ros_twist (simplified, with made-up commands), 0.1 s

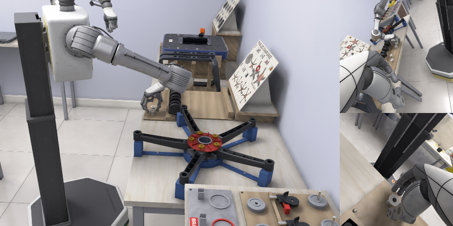R 435 -25 819, 0 0 -100, -99 16 0, 38, tips 14 23 134, 25 77 135, 7 78 135, -11 43 71. L 365 580 1092, 0 0 -100, -17 99 0, 4, tips 17 -36 122, 19 -66 124, 7 -47 80, -11 -43 71. Base. Camera -117 -1516 1620, 36 81 -46, 92 -38 4

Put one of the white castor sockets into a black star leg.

right_twist: {linear: {x: 0.000, y: 0.000, z: 0.000}, angular: {x: 0.00, y: 0.00, z: 0.00}}
right_gripper: {position: 0.031}
right_thumb: {thumb_x: 0.010, thumb_y: 0.030, thumb_z: 0.000}
right_index: {index_x: 0.000, index_y: -0.030, index_z: 0.000}
right_middle: {middle_x: 0.000, middle_y: -0.043, middle_z: 0.000}
right_ring: {ring_x: 0.000, ring_y: 0.000, ring_z: 0.000}
left_twist: {linear: {x: 0.000, y: 0.000, z: 0.000}, angular: {x: 0.00, y: 0.00, z: 0.00}}
left_gripper: {position: 0.004}
left_thumb: {thumb_x: 0.000, thumb_y: 0.000, thumb_z: 0.000}
left_index: {index_x: 0.000, index_y: 0.000, index_z: 0.000}
left_middle: {middle_x: 0.000, middle_y: 0.000, middle_z: 0.000}
left_ring: {ring_x: 0.000, ring_y: 0.000, ring_z: 0.000}
cmd_vel: {linear: {x: 0.000, y: 0.000}, angular: {z: 0.00}}
